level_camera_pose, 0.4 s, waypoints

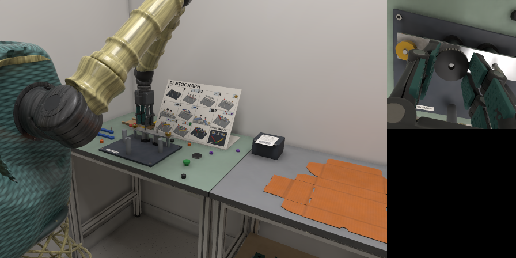R -220 451 1335, -1 100 -1, 82 0 -57, 41. Base. Camera 563, 1 34 94, 100 -3 0
R445613584499600499582500443041 B500500500

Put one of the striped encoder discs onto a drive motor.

R445615584499600499582500443031
